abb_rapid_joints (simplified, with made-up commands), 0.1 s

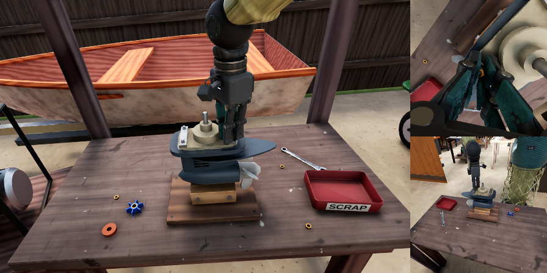R joints 128 44 33 113 -73 -56 -79, 681 -281 256, 0 0 -100, 78 63 0, 7. Torso joints 703. Base. Camera 236 -330 553, 80 20 -56, 20 -98 -7
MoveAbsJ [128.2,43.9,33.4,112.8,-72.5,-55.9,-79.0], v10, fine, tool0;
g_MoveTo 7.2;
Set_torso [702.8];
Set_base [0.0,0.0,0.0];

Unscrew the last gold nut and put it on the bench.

MoveAbsJ [126.7,45.5,35.8,112.7,-74.0,-57.9,-105.0], v100, fine, tool0;
g_MoveTo 0.0;
Set_base [-0.1,0.0,0.0];
